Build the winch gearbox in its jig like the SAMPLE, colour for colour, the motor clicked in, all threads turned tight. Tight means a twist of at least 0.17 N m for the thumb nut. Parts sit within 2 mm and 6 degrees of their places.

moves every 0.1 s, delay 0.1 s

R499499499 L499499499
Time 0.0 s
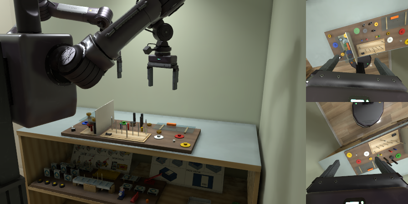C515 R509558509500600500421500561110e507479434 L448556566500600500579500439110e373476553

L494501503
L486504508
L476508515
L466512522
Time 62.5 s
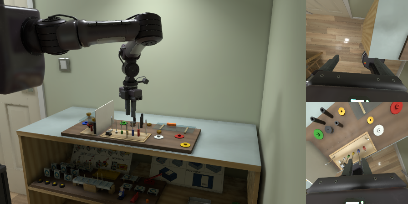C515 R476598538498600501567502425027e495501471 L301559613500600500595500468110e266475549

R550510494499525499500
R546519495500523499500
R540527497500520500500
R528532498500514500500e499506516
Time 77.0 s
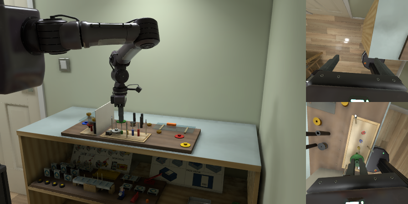C515 R462606544500600499502499400012e493504485 L300559613500600500595500468110e266475549

R500521499
R500519499
R500515499501500500500
R500509499
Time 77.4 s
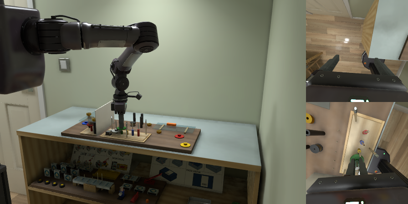C515 R462615544500600499502499400012e492508487 L300559613500600500595500468110e266475549

R500504499500500500510
R500501499500500500509
R500500499
hold
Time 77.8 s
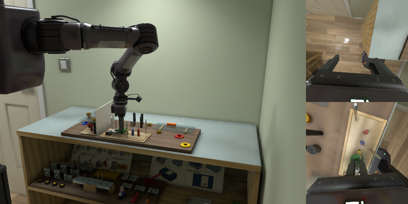C515 R462617544500600499502499400018e492509488 L300559613500600500595500468110e266475549

hold
hold
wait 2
R500490499
R500480498e502490497
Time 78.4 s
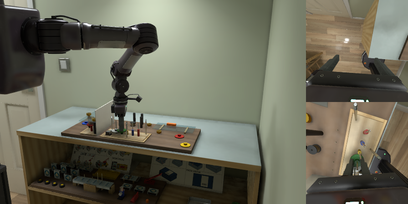C515 R462615544500600500502500400021e492508487 L300559613500600500595500468110e266475549

R503468497e502485492
R508461495501500500505
R524469489
R539484482
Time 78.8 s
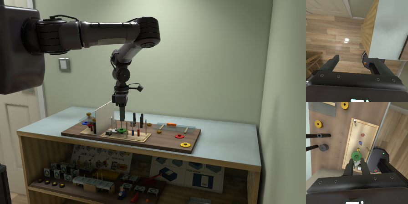C515 R465602542500600501502501400021e494503482 L300559613500600500595500468110e266475549

R548494479
R550498479
R549500479
R548500479
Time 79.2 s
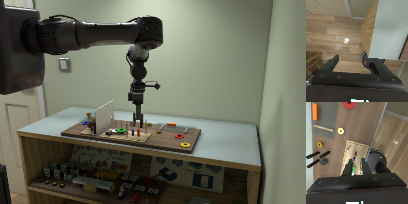C515 R486600534499600501502501400026e496504467 L301559613500600500595500468110e266475549

R548500479
R547499478
R548499478
R548500479
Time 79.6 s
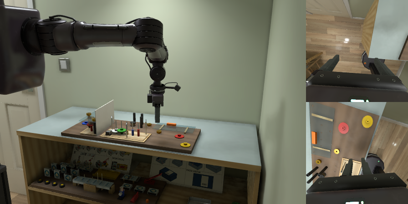C515 R507600525499600501502501400026e495506457 L300559613500600500595500468110e266475549

R548500479
R547502479e501497505 Le503499502
R541512482
R534522486500500499500
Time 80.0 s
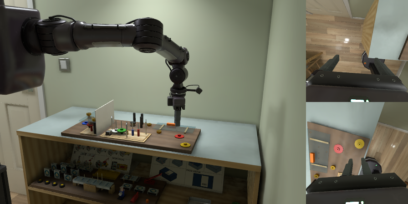C515 R529602516499600501502501400026e495506455 L301559613500600500595500468110e266475549

R519530490
R506532496
R499525499
R498516500
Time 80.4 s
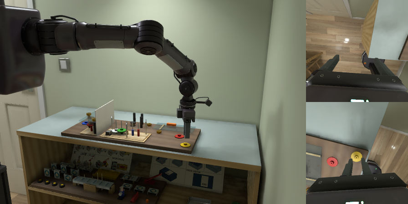C515 R536616513499600500502500400026e496508463 L301559613500600500595500468110e266475549

R498507499
hold
hold
hold
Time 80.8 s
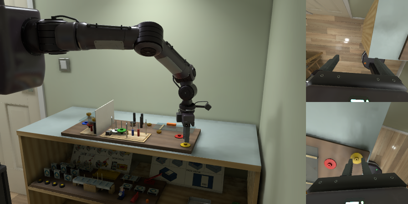C515 R536618513500600500502500400026e496509463 L301559613500600500595500468110e266475549

hold
hold
hold
R498498500
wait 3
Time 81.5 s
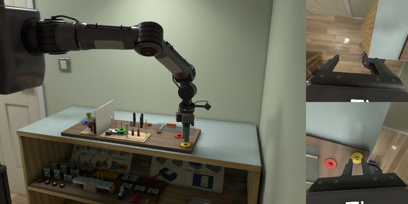C515 R536618513500600500502500400026e496509463 L301559613500600500595500468110e266475549

R499505499
R498510499
R498511500
R499510500
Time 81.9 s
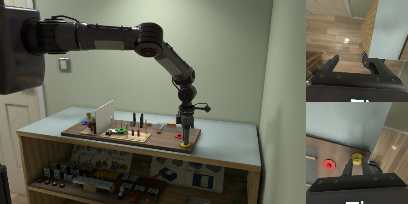C515 R535621513500600500502500400026e496510465 L301559613500600500595500468110e266475549

R499505500500500499500
hold
hold
R499499499500500500474
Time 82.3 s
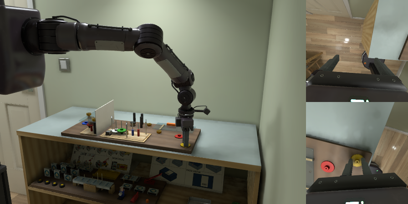C515 R535623514500600500502500400026e496510466 L301559613500600500595500468110e266475549

hold
hold
hold
hold
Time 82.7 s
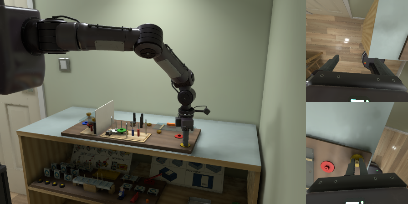C515 R535623514500600500502500400013e496510466 L301559613500600500595500468110e266475549

hold
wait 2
R499489499
R497478500
R489467503
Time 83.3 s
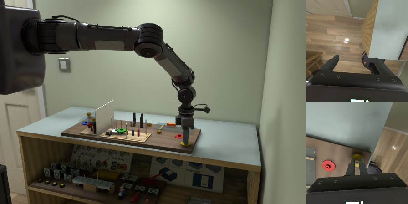C515 R535620514500600500502500400012e496510465 L301559613500600500595500468110e266475549

R479461507
R467463512
R458471516
R453480519
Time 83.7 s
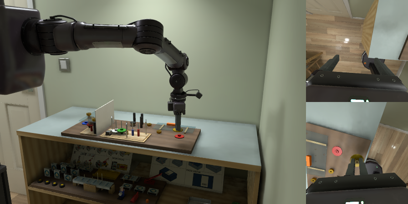C515 R525605518501600500502500400012e495507456 L301559613500600500595500468110e266475549

R450488520
R449494521
R449497520
R448498520
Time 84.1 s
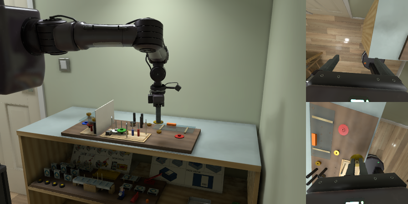C515 R500600528501600500502500400012e496506459 L301559613500600500595500468110e266475549

R449499520e500495526
R451500519
R455499518
R462501515
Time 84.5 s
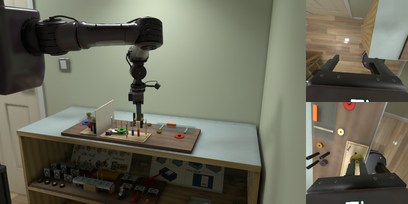C515 R481600536501600500502500400012e496505467 L300559613500600500595500468110e266475549

R470502512
R480504507
R488506503
R495504501
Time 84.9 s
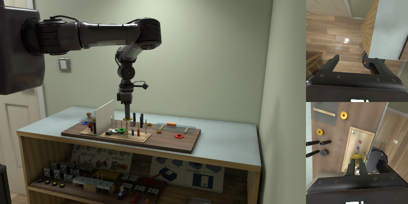C515 R469602541500600500502500400012e495505478 L300559613500600500595500468110e266475549

hold
hold
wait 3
R501500498
hold
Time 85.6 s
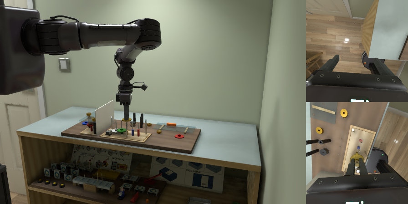C515 R469603541500600500502500400012e495505478 L300559613500600500595500468110e266475549

hold
hold
R500503499
R499506500500500501500
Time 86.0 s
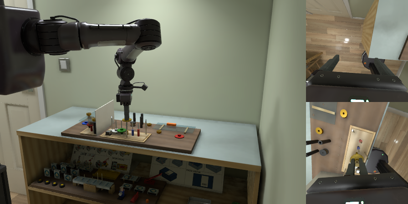C515 R469603541500600500502500400012e495505478 L300559613500600500595500468110e266475549

R499508500
R499510499
R500516499
R500520499
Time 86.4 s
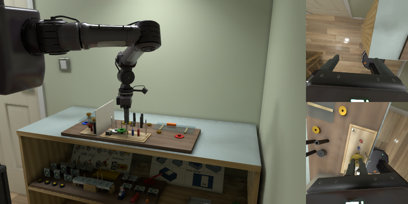C515 R469609541499600499502499400012e494507479 L300559613500600500595500468110e266475549

R500518499
R500514499e498502509
R500508498
R500503499501500500510
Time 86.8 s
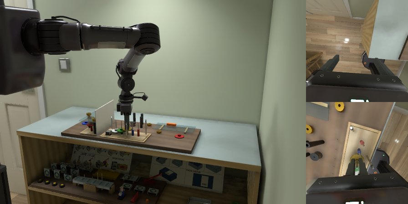C515 R469615541499600499502499400012e494509482 L300559613500600500595500468110e266475549

R499501499501500500509
hold
hold
hold
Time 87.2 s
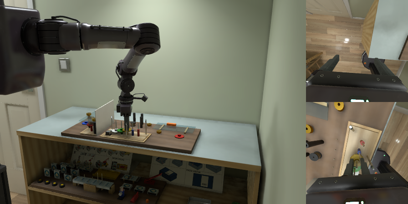C515 R469616541499600500502500400021e494509481 L300559613500600500595500468110e266475549

hold
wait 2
R500491499
R500481499499500499500
R498468500
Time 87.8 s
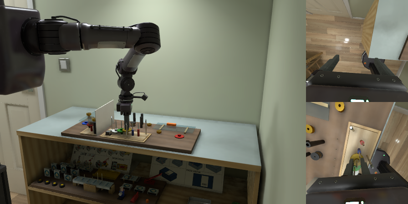C515 R469613541500600500502500400021e494508481 L300559613500600500595500468110e266475549

R495459503500500500505
R487457510
R477461516e493481523
R469469522e489476534
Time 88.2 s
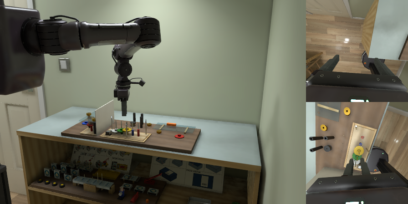C515 R463594545500600500502500400026e493501483 L301559613500600500595500468110e266475549

R464477526e483475542
R461485528e480481544
R460491529e476484544
R459495529e472487544
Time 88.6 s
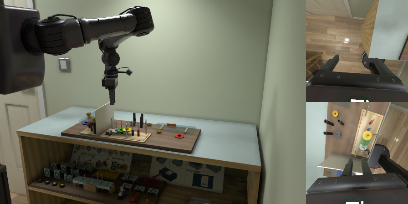C515 R448587556500600500502500400026e488494496 L300559614500600500595500468110e266475549

R460497529e470494542
R460500529e468500540
R460504529
R460508529
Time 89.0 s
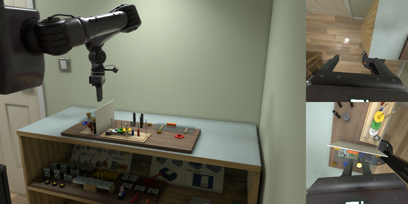C515 R430587570500600499502499400026e475490514 L300559613500600500595500468110e266475549

R462513528
R465520525
R469528522
R477537516
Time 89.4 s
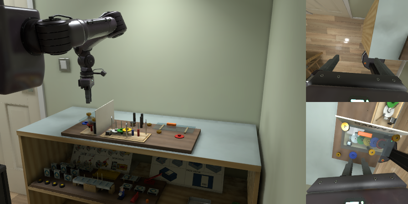C515 R412596584500600499502499400026e455498531 L300559613500600500595500468110e266475549

R486542510
R495540504
R500534499
R502524498
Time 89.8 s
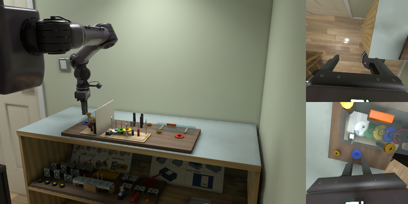C515 R407614587500600499502499400026e448509535 L300559613500600500595500468110e266475549

R502515498
R501507499
R500502498500499500500
hold
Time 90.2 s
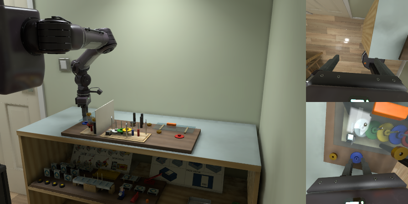C515 R408618587500600499502499400026e447512535 L300559613500600500595500468110e266475549

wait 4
R501499498
hold
hold
hold
R501504499
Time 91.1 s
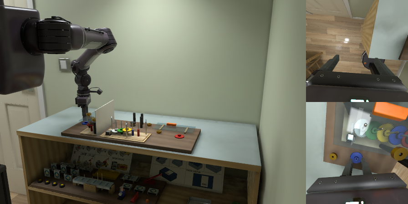C515 R408618586500600499502499400026e447512535 L300559613500600500595500468110e266475549

R501509500501501500500
R501511499
R501510498
hold
